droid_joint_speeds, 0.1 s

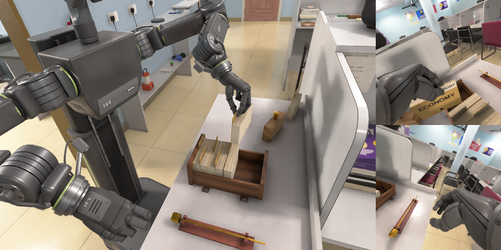R joints 104 87 -99 114 91 -46 34, 501 -328 211, 10 41 -91, 99 0 11, 16, tips 13 25 104, 20 54 105, 5 54 105, -8 34 56, -18 33 50. L joints 111 40 -105 117 58 -61 100, 543 57 225, 14 -33 -93, -99 -9 -12, 0, tips 12 -36 104, 20 -44 105, 5 -44 104, -9 -35 47, -18 -35 43. Torso joints 707. Base. Camera 736 -470 598, -46 66 -59, 85 52 -8

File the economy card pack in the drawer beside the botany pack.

[0.01, 0.00, 0.01, 0.00, 0.00, -0.01, 0.00, 0.80, 0.000, 0.000, 0.000, 0.000, 0.000, 0.000, 0.000, 0.000, 0.000, 0.000, 0.000, 0.000, 0.000, 0.000, 0.000, -0.16, -0.65, -0.04, -0.63, -0.10, -0.16, 0.26, 1.00, 0.000, 0.000, 0.000, 0.000, 0.000, 0.000, 0.000, 0.000, 0.000, 0.000, 0.000, 0.000, 0.000, 0.000, 0.000, -0.004, 0.000, 0.000, 0.00]
